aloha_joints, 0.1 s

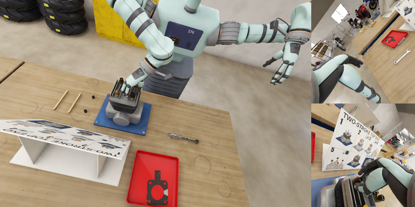R joints 127 52 -112 109 -128 103 -83, 518 -168 226, 1 -2 -100, 62 -78 2, 22, tips 13 22 105, 20 56 106, 5 57 105. L joints 134 112 -87 127 -111 100 -167, 391 330 396, 0 0 -100, -100 0 0, 81, tips 13 10 103, 18 -89 104, 3 -90 105. Torso joints 212. Base. Camera 871 -115 665, -60 8 -79, -14 97 20
[2.342, 1.957, -1.525, 2.218, -1.937, 1.742, -2.909, 1.00, 0.013, 0.010, 0.103, 0.018, -0.089, 0.104, 0.003, -0.090, 0.105, 2.220, 0.907, -1.952, 1.903, -2.233, 1.795, -1.441, 0.27, 0.013, 0.022, 0.105, 0.020, 0.056, 0.106, 0.005, 0.057, 0.105, 0.212, 0.000, 0.000, 0.000]

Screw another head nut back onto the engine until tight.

[2.342, 1.957, -1.525, 2.218, -1.937, 1.742, -2.909, 1.00, 0.013, 0.010, 0.103, 0.018, -0.089, 0.104, 0.003, -0.090, 0.105, 2.218, 0.898, -1.949, 1.888, -2.221, 1.812, -1.422, 0.14, 0.013, 0.028, 0.105, 0.020, 0.050, 0.106, 0.005, 0.052, 0.105, 0.212, 0.000, 0.000, 0.000]
